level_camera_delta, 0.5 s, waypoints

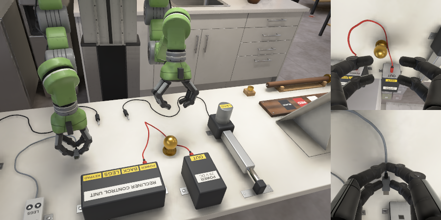R -238 572 514, 0 100 0, 94 0 34, 0, tips 19 -4 147, 18 6 147, -18 13 146, -18 -13 145. L 63 480 623, 6 95 -31, 96 4 29, 40, tips 18 28 131, 18 -28 131, -18 -28 131, -18 28 131. Base. Camera 630, 4 62 78, 100 -7 0

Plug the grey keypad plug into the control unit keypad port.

R541500470497504499500t500529480i500461472m500464477r500536478 L500500500500500500499t500500500i500500500m500500500r500500500 B500500500
